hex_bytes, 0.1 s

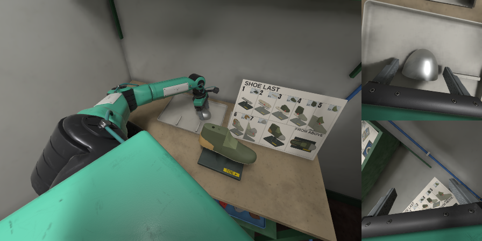R 571 311 118, 40 -7 91, 71 66 -26, 110. L 141 660 634, 30 95 -12, -39 1 -92, 93. Base. Head 47 49. Camera 692, 0 76 65, 100 0 0

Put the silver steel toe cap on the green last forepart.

8008008008008008000007F17FB80980080080026B800800800800800
